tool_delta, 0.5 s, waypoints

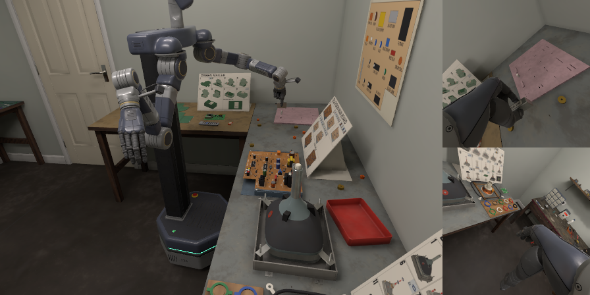R -277 385 751, 0 100 0, 25 0 -97, 96, tips 15 -12 123, 21 106 124, 4 106 125, -13 107 122, -28 104 102. L 353 539 1606, 1 100 0, -24 0 -97, 2, tips 15 -33 124, 16 -57 125, 7 -45 63, -10 -42 56, -22 -42 51. Base. Camera 1443, -3 46 89, 100 6 0

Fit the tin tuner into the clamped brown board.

R500500500 L489694527500500524498t502485495i503517493m500500500r500500500l500500500 B500500500
